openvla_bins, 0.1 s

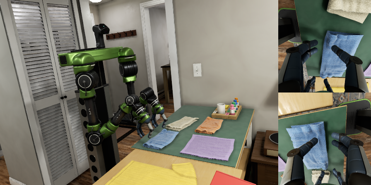R 41 268 1346, 12 97 22, -80 -3 61, 36, tips 0 -27 146, 12 26 147, -12 26 147. L 141 226 1480, 12 97 22, 83 2 -56, 36, tips 0 27 146, 12 -26 147, -12 -26 147. Base. Camera 1437, -12 -97 -22

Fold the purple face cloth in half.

136 127 123 128 128 128 74 128 128 128 128 128 128 128 128 128 135 127 123 128 128 128 73 128 128 128 128 128 128 128 128 128 128 128 128
